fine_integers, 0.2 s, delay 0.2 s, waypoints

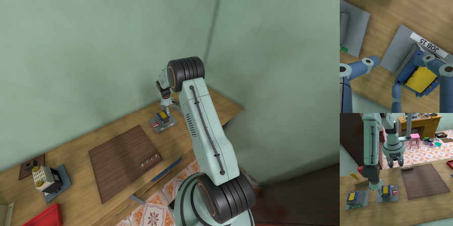R 554 -196 121, -1 -16 -99, 9 98 -16, 67, tips 0 -41 146, 36 21 146, -36 21 146. Base. Camera 33 164 768, 55 -39 -73, -58 -82 0
55392,-19632,12142,-1386,-31219,2457,6713,0,-4124,14603,3620,2084,14619,-3601,2100,14640,0,0,0

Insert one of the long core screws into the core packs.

55324,-20074,12542,-1448,-31214,2449,6716,0,-4118,14588,3668,2149,14624,-3578,2082,14642,7,-4,-1
